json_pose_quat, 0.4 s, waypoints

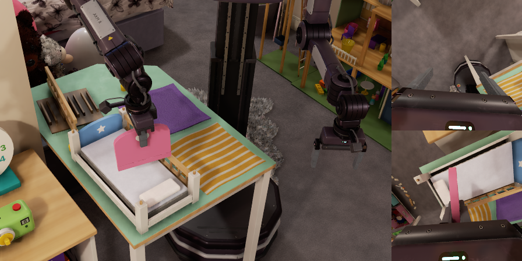R 440 -286 967, -3 5 -100, -93 -38 1, 12. L 450 264 909, 0 -1 -100, 0 -100 1, 110. Base. Camera 1531 -169 1964, -75 2 -66, 0 100 4
{"right": {"position": [0.440, -0.286, 0.967], "rotation": [0.011, -0.830, 0.557, 0.028], "gripper": 0.012}, "left": {"position": [0.450, 0.264, 0.909], "rotation": [0.004, 1.000, -0.001, -0.001], "gripper": 0.110}, "base": [0.000, 0.000, 0.000]}

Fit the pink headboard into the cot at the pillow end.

{"right": {"position": [0.514, -0.211, 0.967], "rotation": [0.014, -0.904, 0.426, 0.029], "gripper": 0.000}, "left": {"position": [0.450, 0.265, 0.908]}}
